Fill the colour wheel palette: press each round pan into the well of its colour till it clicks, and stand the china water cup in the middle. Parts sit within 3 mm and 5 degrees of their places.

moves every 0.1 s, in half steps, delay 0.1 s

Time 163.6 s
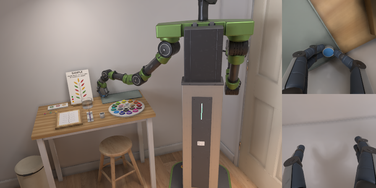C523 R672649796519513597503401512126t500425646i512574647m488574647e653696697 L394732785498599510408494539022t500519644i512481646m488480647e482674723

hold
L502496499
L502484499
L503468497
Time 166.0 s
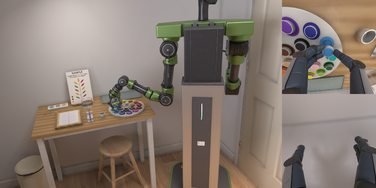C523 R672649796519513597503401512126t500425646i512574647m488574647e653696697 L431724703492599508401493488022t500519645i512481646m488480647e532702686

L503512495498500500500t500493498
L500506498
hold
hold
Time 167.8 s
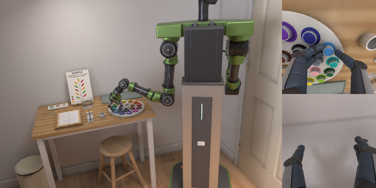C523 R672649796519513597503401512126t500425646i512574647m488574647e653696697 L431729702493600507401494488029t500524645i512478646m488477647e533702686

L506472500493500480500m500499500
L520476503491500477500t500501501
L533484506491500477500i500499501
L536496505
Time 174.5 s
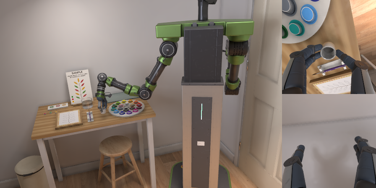C523 R672649796519512597503401512126t500425646i512574647m488574647e653696697 L411719695500600500471500404032t500524644i512475646m488475646e496692694

L600492562500544500500
L602496563500544500500
L602498563500544498500
L599500564500544498500
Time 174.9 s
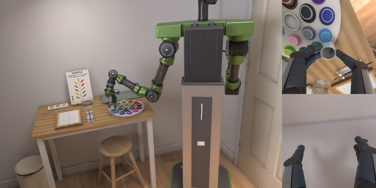C523 R672649796519513597503401512126t500425646i512574647m488574647e653696697 L428718706499600500448499415032t500524644i512475646m488475646e511698695

L599500564500544498500
L596500562500542498500
L589500556502538500500
L571506545502526500500
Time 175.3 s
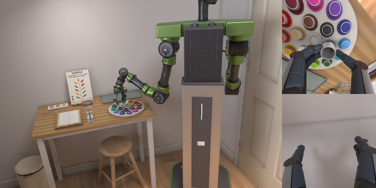C523 R672649796519513597503401512126t500425646i512574647m488574647e653696697 L444718717500600500428500430032t500524644i512475646m488475646e524701692

L552512532502516500500
L530516518
L515518508
L504512501500500498500
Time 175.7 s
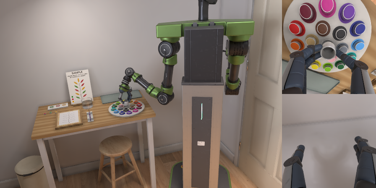C523 R672649796519513597503401512126t500425646i512574647m488574647e653696697 L450721721499600500423500436032t500524644i512475646m488475646e530702690

L500506498500500498500
hold
hold
L500506498
L500514498
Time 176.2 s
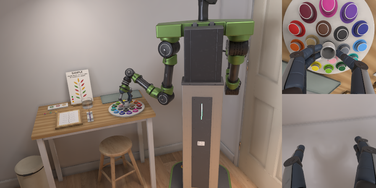C523 R672649796519513597503401512126t500425646i512574647m488574647e653696697 L450722721500600500423500436032t500524644i512475646m488475646e530702690

L500518498
L500518498
L500514498
L500512498
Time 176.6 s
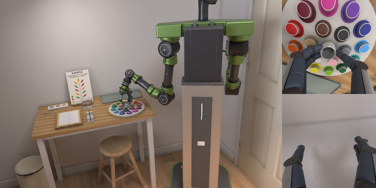C523 R672649796519513597503401512126t500425646i512574647m488574647e653696697 L450725721500600500423500436032t500524644i512475646m488475646e531702690

hold
hold
hold
Lt500495499i500505499m500505499
Lt500501500i500501500m500501500
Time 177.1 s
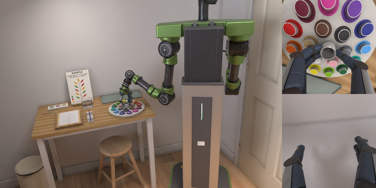C523 R672649796519513597503401512126t500425646i512574647m488574647e653696697 L450726722500600500423500436032t500524644i512475646m488475647e531702689

Lt500502500i500498500m500499500
Lt500503500i500497500m500497500
Lt500503500i500496500m500496500
Lt500508500i500492500m500492500
Lt500513501i500488500m500488500
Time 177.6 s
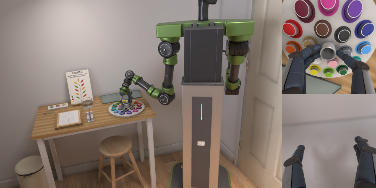C523 R672649796519513597503401512126t500425646i512574647m488574647e653696697 L450726721500600500423500436040t500528644i512471647m488471647e531702689

hold
hold
Lt500503500
hold
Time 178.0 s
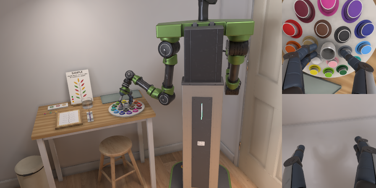C523 R672649796519513597503401512126t500425646i512574647m488574647e653696697 L450726721500600500423500436063t500541645i512461646m488460647e531702689

hold
L500492498
L500478498
L503458495
L504436491500502500500
L512422476500508500500
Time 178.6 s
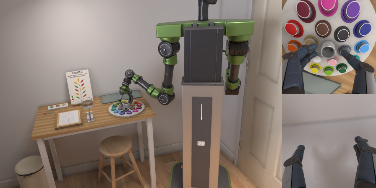C523 R672649796519513597503401512126t500425646i512574647m488574647e653696697 L451722721500600500423500436063t500541645i512460646m488460647e530702690

L522414454500520500500
L530416438500530500500
L534420430500534500500
L532430438500530500500
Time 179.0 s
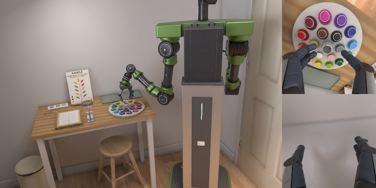C523 R672649796519513597503401512126t500425646i512574647m488574647e653696697 L454708714500600501416500445063t500541645i512460646m488460647e531702689

L525444449500524500500
L517462465498516500500
L509480480
hold
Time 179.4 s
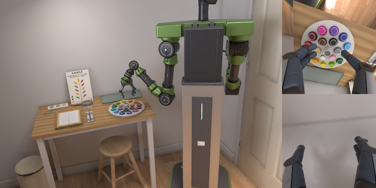C523 R672649796519513597503401512126t500425646i512574647m488574647e653696697 L458699706500600500410500457063t500541645i512460646m488460647e532702688

L501498496500502500500
hold
hold
L501512513500500498500
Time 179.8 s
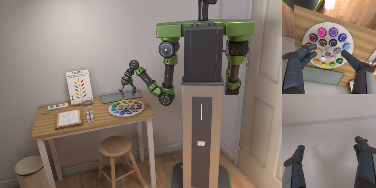C523 R672649796519513597503401512126t500425646i512574647m488574647e653696697 L458699706500600500409500458063t500541645i512460646m488460647e532702688

L503526530503500495500
L505546553504500493500
L507560568504500491500
L509572568505500489500
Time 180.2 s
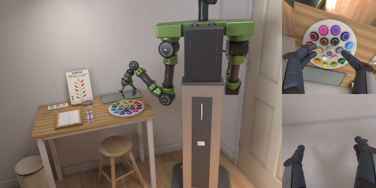C523 R672649796519513597503401512126t500425646i512574647m488574647e653696697 L459704712503600501409503458063t500541645i512460646m488460647e533702688

L508576560504500491500
L505568538506500493500
L503556519
L500540506
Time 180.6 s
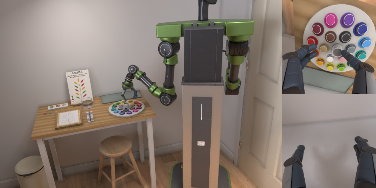C523 R672649796519513597503401512126t500425646i512574647m488574647e653696697 L460716721508600503410509458063t500541645i512460646m488460647e535702687

L502528500
L500520498
L500516498
L500512498
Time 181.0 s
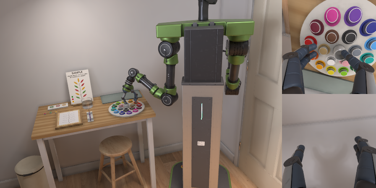C523 R672649796519512597503401512126t500425646i512574647m488574647e653696697 L460721722508600504410509458063t500540645i512460646m488460647e537702686

hold
hold
Lt500502501
hold
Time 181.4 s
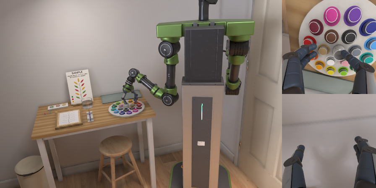C523 R672649796519513597503401512126t500425646i512574647m488574647e653696697 L460721722506600504409507458063t500540645i512460646m488460647e537702686

hold
L500490498
L501468496
L499436481498500500500t500502501
L497412464497500503500t500500501
L495408439496500507500t500499500
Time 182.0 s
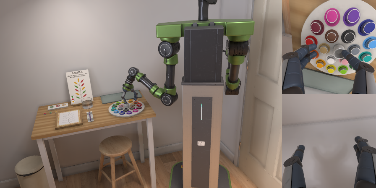C523 R672649796519513597503401512126t500425646i512574647m488574647e653696697 L460715721507600503409508458065t500543646i512460646m488460647e534702687

L494416424496500509500
L494432426496500509500
L495448439496500509500
L497470462
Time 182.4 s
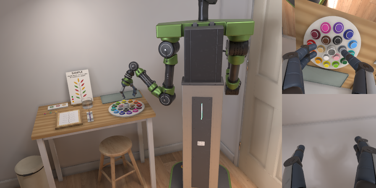C523 R672649796519512597503401512126t500425646i512574647m488574647e653696697 L459701709502600501409502458064t500541646i512460646m488460647e532702688

L499486479
hold
hold
hold
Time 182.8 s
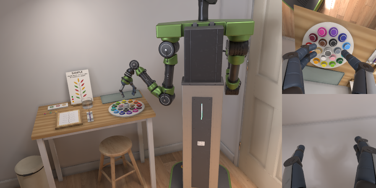C523 R672649796519513597503401512126t500425646i512574647m488574647e653696697 L458699706500600500409500458064t500541646i512460646m488460647e532702688

hold
hold
hold
hold
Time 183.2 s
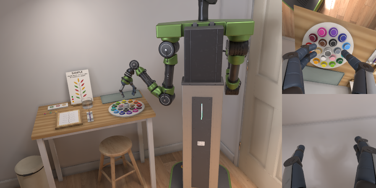C523 R672649796519513597503401512126t500425646i512574647m488574647e653696697 L458699706500600500409500458064t500541646i512460646m488460647e532702688

hold
hold
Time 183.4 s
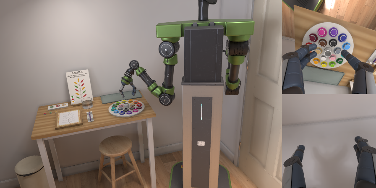C523 R672649796519513597503401512126t500425646i512574647m488574647e653696697 L458699706500600500409500458064t500541646i512460646m488460647e532702688

hold
hold
hold
hold
hold
hold
hold
hold
hold
hold
hold
hold
hold
hold
hold
hold
hold
hold
L500498498
done
